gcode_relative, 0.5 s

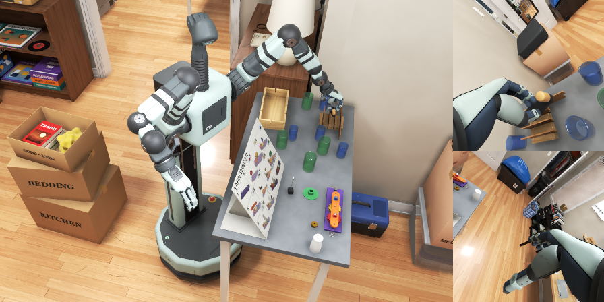R 382 -410 406, 0 0 -100, 100 0 0, 81, tips 13 -10 103, 18 89 104, 3 90 105, -11 90 102. L 388 555 183, 0 1 -100, -66 -75 -1, 12, tips 12 -25 104, 19 -48 104, 5 -50 104, -8 -36 47. Base. Camera 990 -905 1382, -47 53 -71, 74 67 1

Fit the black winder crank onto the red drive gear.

T1 G91 G1 X0.3 Y3.9 Z1.1 A-0.2 B0.1 C0.0 S80.6
T2 G91 G1 X0.2 Y3.5 Z-2.0 A-0.2 B0.0 C0.0 S0.0
M100 (base) -2.0 -24.5 -2.7
